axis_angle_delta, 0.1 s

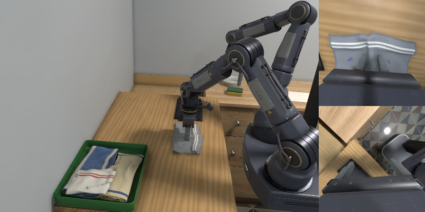R 225 -440 154, 0 1 -100, -81 58 0, 110. L 416 -96 14, 0 0 -100, -2 100 0, 32. Base. Camera 418 987 706, 10 -88 -46, -99 -13 2

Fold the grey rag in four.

right position: 0.0 0.0 0.0
left position: -0.1 0.0 -0.2; rotation: 0.11 0.11 0.99 0.5; gripper: 2.9
base: 0.0 0.0 0.0
